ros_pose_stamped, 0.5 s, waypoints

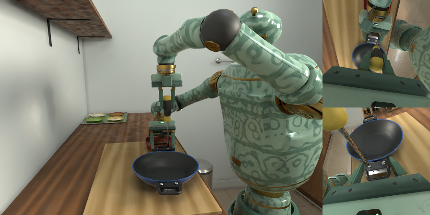R 441 -67 71, 14 81 -57, 98 -18 -1, 71. L 426 -60 238, -2 -1 -100, -98 20 2, 29. Base. Camera 621 698 384, -22 -96 -19, -97 22 -1
right_pose: {position: {x: 0.4412, y: -0.0667, z: 0.0712}, orientation: {x: -0.680, y: -0.567, z: -0.354, w: 0.301}}
right_gripper: {position: 0.0712}
left_pose: {position: {x: 0.4256, y: -0.0597, z: 0.2379}, orientation: {x: 0.634, y: -0.773, z: -0.003, w: 0.012}}
left_gripper: {position: 0.0293}
base: {forward: 0.0000, left: 0.0000, turn_left: 0.000}

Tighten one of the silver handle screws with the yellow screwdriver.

right_pose: {position: {x: 0.4413, y: -0.0667, z: 0.0707}, orientation: {x: -0.680, y: -0.567, z: -0.354, w: 0.301}}
right_gripper: {position: 0.0612}
left_pose: {position: {x: 0.4254, y: -0.0598, z: 0.2364}, orientation: {x: 0.951, y: -0.310, z: -0.004, w: 0.007}}
left_gripper: {position: 0.0193}
